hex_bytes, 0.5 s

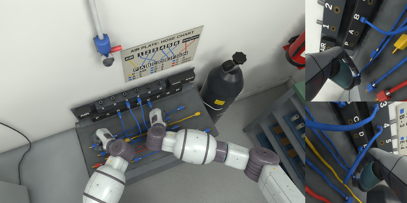R 98 1258 450, 53 81 26, -37 -5 93, 1, tips 19 42 153, 25 72 155, 9 56 79. L -253 1257 307, -56 81 -19, 39 5 -92, 1, tips 21 -43 153, 25 -73 155, 9 -55 79. Base. Camera 2059, 2 92 40, 100 -2 0

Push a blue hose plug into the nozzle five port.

7B9575792800800800FF98048117FB80A7EF7FB8008008007A9A7C7A0800800800FFF800800800800800800800800800800800800
